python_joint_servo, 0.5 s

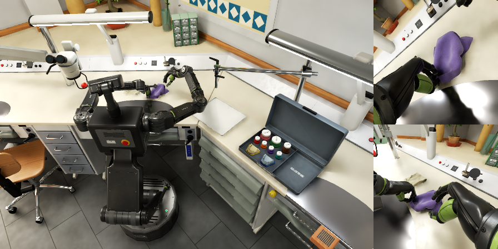R joints 76 49 -61 77 112 -64 1, 571 -186 124, -21 55 -81, 87 49 11, 29, tips 15 25 124, 24 69 125, 7 69 125, -10 41 66, -22 39 59. L joints 90 10 -95 90 50 -83 90, 542 -34 15, 4 0 -100, -99 -10 -4, 0, tips 17 -45 121, 25 -57 125, 4 -53 123, -10 -43 56, -22 -42 51. Torso joints 355. Base. Camera -938 -536 1235, 69 10 -71, 8 -99 -6
right.servo_j([1.319, 0.855, -1.062, 1.339, 1.957, -1.110, 0.010])
right.gripper.move(0.029)
right.move_thumb(0.015, 0.025, 0.124)
right.move_index(0.024, 0.069, 0.125)
right.move_middle(0.007, 0.069, 0.125)
right.move_ring(-0.010, 0.041, 0.066)
right.move_little(-0.022, 0.039, 0.059)
left.servo_j([1.566, 0.174, -1.663, 1.566, 0.879, -1.448, 1.573])
left.gripper.move(0.000)
left.move_thumb(0.017, -0.045, 0.121)
left.move_index(0.025, -0.057, 0.125)
left.move_middle(0.004, -0.053, 0.123)
left.move_ring(-0.010, -0.043, 0.056)
left.move_little(-0.022, -0.042, 0.051)
torso.move(0.355)
base.move(0.000, 0.000, 0.000)

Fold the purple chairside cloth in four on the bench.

right.servo_j([1.318, 0.853, -1.059, 1.332, 1.965, -1.113, 0.015])
right.move_little(-0.021, 0.039, 0.059)
left.servo_j([1.575, 0.169, -1.654, 1.556, 0.892, -1.455, 1.560])
left.move_thumb(0.020, -0.070, 0.108)
left.move_index(0.020, -0.040, 0.118)
left.move_middle(0.005, -0.041, 0.117)
left.move_ring(-0.010, -0.044, 0.056)
left.move_little(-0.021, -0.041, 0.052)
